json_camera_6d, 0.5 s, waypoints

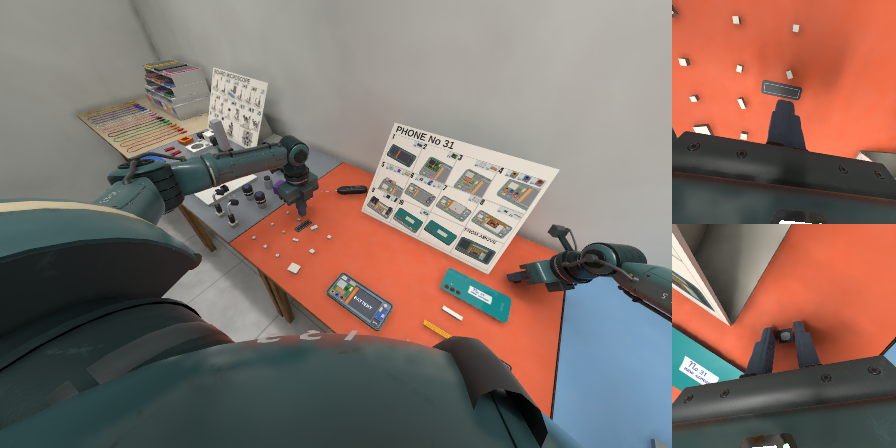R 492 141 608, -6 36 93, 99 -11 11, 25. L -107 -39 713, 0 68 73, 71 -52 49, 0. Base. Head 28 47. Camera 559, 0 -68 -73
{"right": {"position": [0.492, 0.141, 0.608], "rotation": [-0.141, -0.927, 0.347, 0.988, -0.109, 0.110], "gripper": 0.025}, "left": {"position": [-0.107, -0.039, 0.713], "rotation": [-0.708, -0.516, 0.481, 0.706, -0.515, 0.486], "gripper": 0.000}, "base": [0.000, 0.000, 0.000], "head": [0.494, 0.820]}

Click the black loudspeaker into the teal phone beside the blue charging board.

{"right": {"position": [0.491, 0.142, 0.608], "rotation": [-0.136, -0.924, 0.358, 0.989, -0.107, 0.098], "gripper": 0.018}, "left": {"position": [-0.106, -0.038, 0.714], "rotation": [-0.708, -0.516, 0.481, 0.706, -0.515, 0.486], "gripper": 0.000}, "base": [0.000, 0.000, 0.000], "head": [0.490, 0.820]}
